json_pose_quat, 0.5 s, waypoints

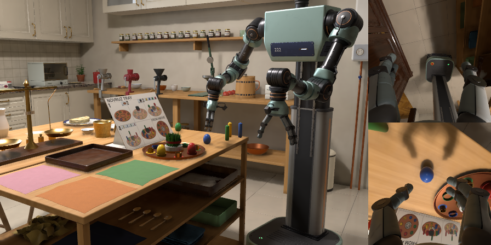R 289 -386 861, 11 -11 -99, 74 68 1, 68, tips 0 -43 146, 12 42 146, -12 42 147. L 511 175 923, 0 0 -100, 0 -100 0, 126, tips 0 75 145, 12 -74 147, -12 -74 147. Base. Camera 1692 907 1226, -68 -72 -18, -73 69 0
{"right": {"position": [0.289, -0.386, 0.861], "rotation": [0.071, 0.401, 0.913, -0.028], "gripper": 0.068, "thumb": [0.000, -0.043, 0.146], "index": [0.012, 0.042, 0.146], "middle": [-0.012, 0.042, 0.147]}, "left": {"position": [0.511, 0.175, 0.923], "rotation": [0.000, -1.000, 0.000, 0.001], "gripper": 0.126, "thumb": [0.000, 0.075, 0.145], "index": [0.012, -0.074, 0.147], "middle": [-0.012, -0.074, 0.147]}, "base": [0.000, 0.000, 0.000]}

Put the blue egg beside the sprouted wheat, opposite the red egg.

{"right": {"position": [0.282, -0.389, 0.848], "rotation": [0.070, 0.400, 0.913, -0.028]}}
